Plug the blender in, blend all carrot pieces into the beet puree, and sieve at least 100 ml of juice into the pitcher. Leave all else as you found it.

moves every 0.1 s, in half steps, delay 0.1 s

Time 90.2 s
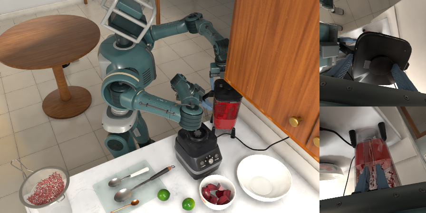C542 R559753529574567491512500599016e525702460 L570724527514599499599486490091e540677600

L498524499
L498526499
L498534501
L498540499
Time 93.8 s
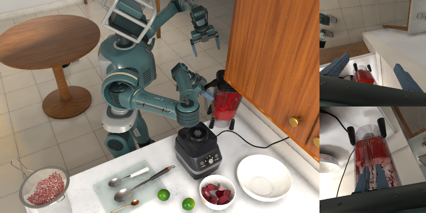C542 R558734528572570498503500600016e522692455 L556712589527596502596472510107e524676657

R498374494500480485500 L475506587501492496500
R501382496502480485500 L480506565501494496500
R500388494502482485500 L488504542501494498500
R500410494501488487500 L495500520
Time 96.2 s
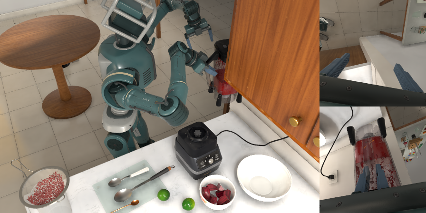C542 R557698526576563517478500598016e508678443 L552713607530595505594469516107e510682673

B496496495
B488489487
B479482478
B473476471
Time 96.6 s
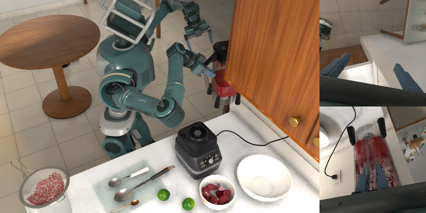C542 R554699521576563515480500598016e504678440 L550714603530595504594470514107e509682670

B468471466
R496488499502500485500 B465469464
R498488501502500483500 B465470463
R496486501 B467472465
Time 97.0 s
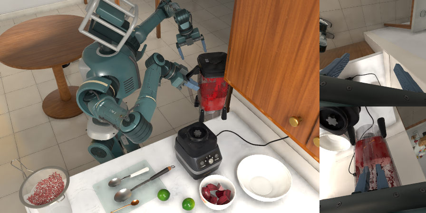C542 R533699498578562507491500600016e477679425 L538714580530595501595470504107e506682653

B472475470
R501488504 B478481477
B486488485
B494495493
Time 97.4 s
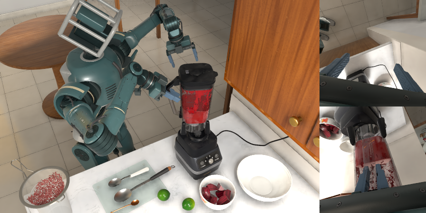C542 R515698482579561500500500600016e450679413 L527713564531595498595469495107e501682638

hold
hold
R500488500501500487500
hold
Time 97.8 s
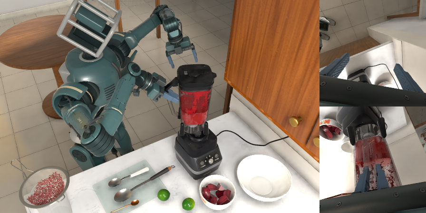C542 R514699482579561500500500600016e447679412 L527714563530595498595470495107e500682636

hold
R498488501499500488500
R499488502
hold
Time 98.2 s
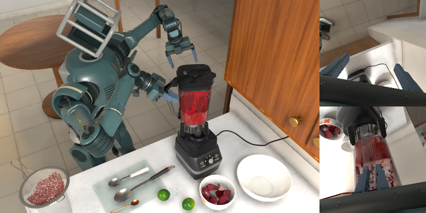C542 R514699482580560500500500600016e447679412 L527714563530595498595470495107e500682636

hold
R498492494499494490500
R505494488500486492500
R510494477500478492500
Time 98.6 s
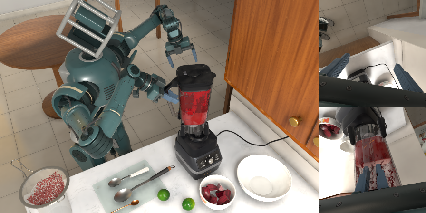C542 R514699481579561503496500600016e446680411 L527714563530595498595470495107e500682636

R517492469500474492500
R518492466499472490500
R517492469499472490500
R514490476499478490500
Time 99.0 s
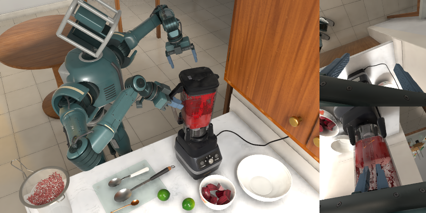C542 R518701474576562520474501597016e437687405 L527713563530595498595469495107e500682636

R508488483502486491500
R502486493
R499486498503498489500
hold
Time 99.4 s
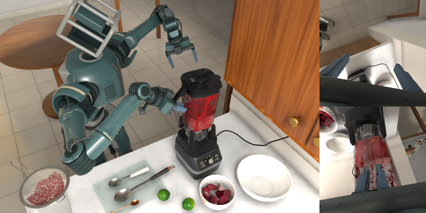C542 R520701471573563526466501594016e433690403 L527714563530595498595470495107e500682636

R497486503506500490500
hold
hold
hold
